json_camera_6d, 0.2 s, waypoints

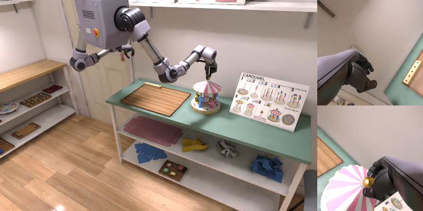R 352 -206 1521, 5 86 51, 36 -49 80, 35, tips 15 21 124, 23 72 125, 5 72 125, -11 40 66, -27 38 59. L -239 -424 1822, 21 61 77, -74 61 -28, 25, tips 15 -27 124, 22 -67 125, 5 -67 125, -11 -40 66, -27 -37 59. Base. Camera 885, -4 -85 -52
{"right": {"position": [0.352, -0.206, 1.521], "rotation": [-0.931, -0.147, 0.334, 0.362, -0.486, 0.796], "gripper": 0.035, "thumb": [0.015, 0.021, 0.124], "index": [0.023, 0.072, 0.125], "middle": [0.005, 0.072, 0.125], "ring": [-0.011, 0.040, 0.066], "little": [-0.027, 0.038, 0.059]}, "left": {"position": [-0.239, -0.424, 1.822], "rotation": [0.637, 0.511, -0.577, -0.742, 0.609, -0.281], "gripper": 0.025, "thumb": [0.015, -0.027, 0.124], "index": [0.022, -0.067, 0.125], "middle": [0.005, -0.067, 0.125], "ring": [-0.011, -0.040, 0.066], "little": [-0.027, -0.037, 0.059]}, "base": [0.000, 0.000, 0.000]}

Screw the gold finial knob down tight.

{"right": {"position": [0.352, -0.206, 1.520], "rotation": [-0.994, 0.082, -0.072, -0.104, -0.509, 0.854], "gripper": 0.035, "thumb": [0.014, 0.021, 0.124], "index": [0.023, 0.071, 0.125], "middle": [0.005, 0.071, 0.125], "ring": [-0.012, 0.040, 0.066], "little": [-0.027, 0.038, 0.059]}, "left": {"position": [-0.239, -0.425, 1.822], "rotation": [0.638, 0.511, -0.576, -0.742, 0.608, -0.281], "gripper": 0.025, "thumb": [0.015, -0.026, 0.124], "index": [0.022, -0.067, 0.125], "middle": [0.005, -0.067, 0.125], "ring": [-0.011, -0.040, 0.066], "little": [-0.027, -0.037, 0.059]}, "base": [0.000, 0.000, 0.000]}
